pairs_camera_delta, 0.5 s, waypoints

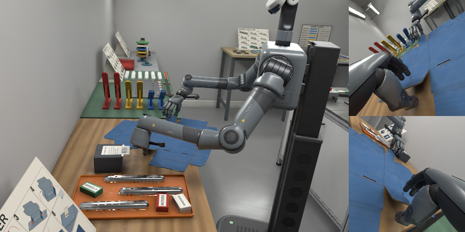R -16 0 1758, -30 95 3, -51 -13 -85, 49, tips 17 14 124, 27 80 125, 6 80 125, -16 80 121. L -133 146 1380, -7 69 72, 2 73 -69, 49, tips 17 -14 123, 27 -80 125, 6 -80 125, -16 -81 121. Base. Camera 693, 5 -93 -37

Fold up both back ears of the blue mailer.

R: position x=+0 y=+2 z=-12 rotation rx=-0.5 ry=-0.1 rz=+0.1 grip=+1 thumb thumb_x=+0 thumb_y=+0 thumb_z=+0 index index_x=+0 index_y=+1 index_z=+0 ring ring_x=+0 ring_y=+0 ring_z=+0 | L: position x=+8 y=-6 z=+9 rotation rx=+0.3 ry=+0.0 rz=+0.1 grip=+1 thumb thumb_x=+0 thumb_y=+1 thumb_z=+0 index index_x=+0 index_y=+0 index_z=+0 middle middle_x=+0 middle_y=+0 middle_z=+0 ring ring_x=+0 ring_y=+0 ring_z=+0 | base forward=+0 left=+0 turn_left=+0.0
